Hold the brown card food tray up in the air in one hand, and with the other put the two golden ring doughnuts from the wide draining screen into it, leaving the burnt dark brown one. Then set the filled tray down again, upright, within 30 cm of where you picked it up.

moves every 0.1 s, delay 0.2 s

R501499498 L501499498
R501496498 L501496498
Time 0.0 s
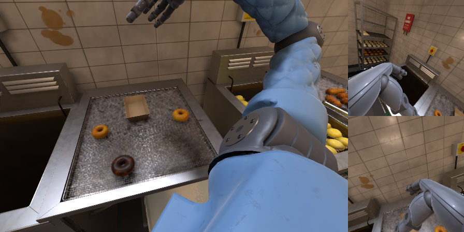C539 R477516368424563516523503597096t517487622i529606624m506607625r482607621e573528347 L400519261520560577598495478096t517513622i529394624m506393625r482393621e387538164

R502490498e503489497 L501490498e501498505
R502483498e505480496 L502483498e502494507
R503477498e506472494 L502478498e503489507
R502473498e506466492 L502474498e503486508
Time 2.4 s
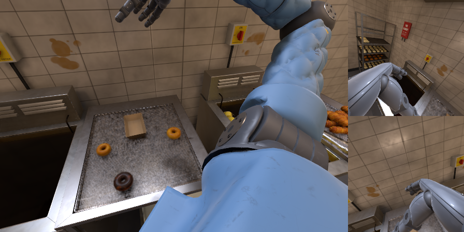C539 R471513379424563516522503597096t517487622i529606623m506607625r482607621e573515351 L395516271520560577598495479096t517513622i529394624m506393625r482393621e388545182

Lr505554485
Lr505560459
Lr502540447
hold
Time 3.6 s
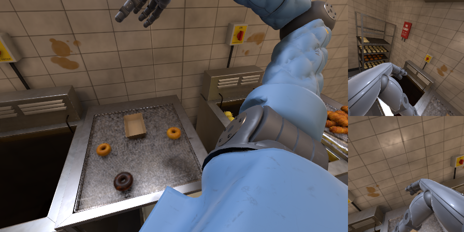C539 R471513379424563516522503597096t517487622i529606624m506607625r484580621e573515351 L395516271520560577598495479096t517513622i529394623m506393625r487460567e388544182

Rr501485464
hold
Rr500500495
R501499500501499499500t500503501i500497501m500497500
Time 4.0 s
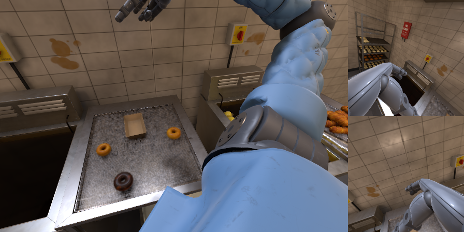C539 R471513379424563516522503597096t517487622i529606624m506607625r487539571e573515351 L395516271520560577598495479096t517513622i529394624m506393625r487460567e388544182

R502501507502493495500t500508502i499492501m500491500
R502503514504487491500t500512502i499489501m500488500
R503506518505485490500t500510501i499488500m500488500
R505508518505485491500t500511500i499489500m500488500
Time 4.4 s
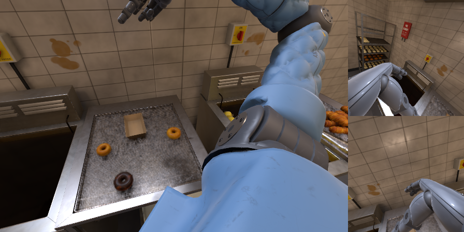C539 R472514382427568510513498599087t517494624i528598625m506599625r487540567e573519353 L395516271520560577598495479096t517513622i529394624m506393625r487460567e388545182

R506509517505486494500t500510500i499489500m500488500
R505509516505486496500t500510500i499488500m500488500e475559521
R504512516505484498500t500511500i499489500m500488500e459570523
R505517518504483499500t500510500i499488500m500488500e461565514
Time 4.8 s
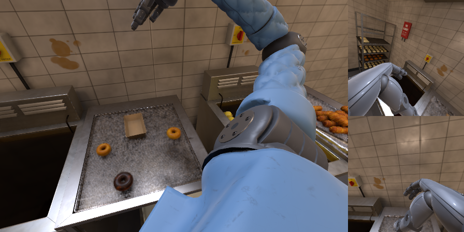C539 R474519390433574500490491599060t517507624i527583625m506584625r487540567e567538360 L395516271520560577598495479096t517513622i529394624m506393625r487460567e388544182

R507521519504483499500t500509500i499488500m500488500e473550504
R508521519504483500500t500509500i499494500m500495500
R508522519504483501500t500510500i500496500m500495500
R507525519504482500500t500505499i500496499m500496499r500500499
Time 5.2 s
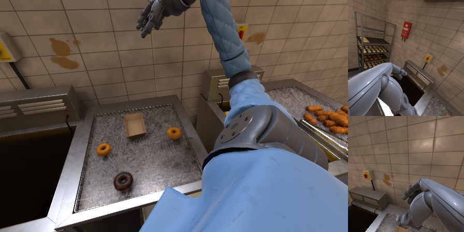C539 R476527398435575487465486592035t517518624i526570625m506571625r487540567e554561363 L395516271520560577598495479096t517513622i529394624m506393625r487460567e388544182

R505528518504482499500t500501500i500498500m500499500
R504529517505482498500t500503499i500498499m500499499
R504530516507482497500t501512498i500495499m500495499r500500498
R504532515508483496500t500501500i500501500m500499500r500500501
